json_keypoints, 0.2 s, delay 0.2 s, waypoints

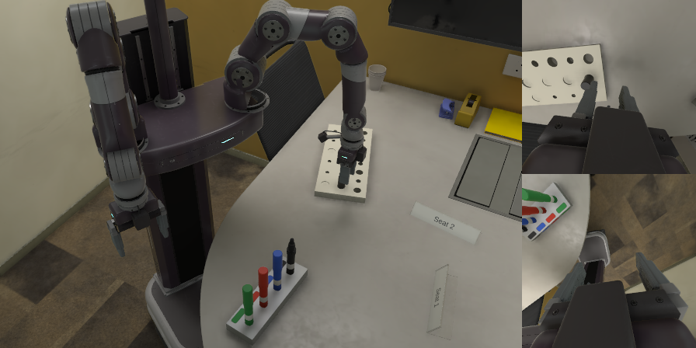R 342 -262 318, 0 0 -100, 0 -100 0, 94. L 265 425 125, 0 0 -100, 49 -87 0, 42. Base. Camera 1148 -443 1184, -64 40 -65, 54 84 -1
{"right": {"points": [342.2, -262.3, 438.1, 342.0, -205.3, 318.1, 342.0, -319.3, 318.2]}, "left": {"points": [265.1, 425.0, 245.4, 280.3, 397.9, 125.5, 250.1, 451.9, 125.4]}, "base": [0.0, 0.0, 0.000]}

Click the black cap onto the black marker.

{"right": {"points": [342.1, -262.9, 437.9, 342.0, -206.0, 317.9, 342.0, -320.0, 318.0]}, "left": {"points": [214.5, 453.7, 221.3, 229.1, 427.4, 101.1, 198.9, 481.4, 101.5]}, "base": [0.0, 0.1, 0.000]}
